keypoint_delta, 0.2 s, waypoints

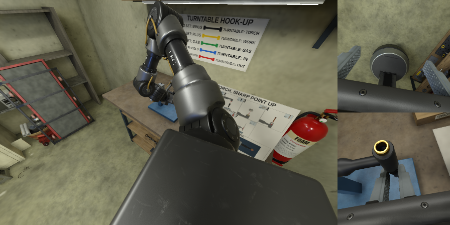R 34 462 612, 45 67 59, 80 0 -61, 16. L -562 340 74, 0 100 0, 41 0 91, 110. Base. Head -66 43. Camera 1444, 0 68 73, 100 0 0

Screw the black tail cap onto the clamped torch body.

R514498493487501503465501527 L500500500 B500500500 E501500
